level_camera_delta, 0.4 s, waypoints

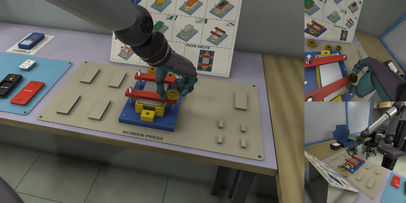R 60 425 573, 0 100 1, 89 0 47, 40, tips 15 19 124, 24 74 125, 6 74 125, -10 40 66, -22 39 59. Camera 503, 1 62 78, 100 -2 0

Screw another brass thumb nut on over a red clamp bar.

R496473517500502500499t500500500i500500500m500500500r500500500l501499500
